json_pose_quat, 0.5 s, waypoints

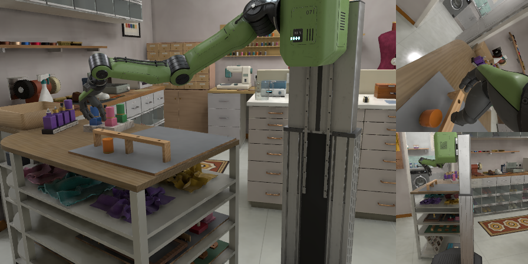R 408 -693 1028, -36 -2 -93, 8 -100 -1, 56, tips 15 11 124, 23 83 125, 6 83 126, -10 40 66. Base. Camera 1183 332 1260, -79 -57 -24, -58 81 -2
{"arm": {"position": [0.408, -0.693, 1.028], "rotation": [0.005, 0.982, 0.039, -0.185], "gripper": 0.056, "thumb": [0.015, 0.011, 0.124], "index": [0.023, 0.083, 0.125], "middle": [0.006, 0.083, 0.126], "ring": [-0.010, 0.040, 0.066]}, "base": [0.000, 0.000, 0.000]}

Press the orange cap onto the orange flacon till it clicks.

{"arm": {"position": [0.409, -0.661, 0.976], "rotation": [0.013, 0.976, 0.091, -0.195], "thumb": [0.015, 0.012, 0.124]}}
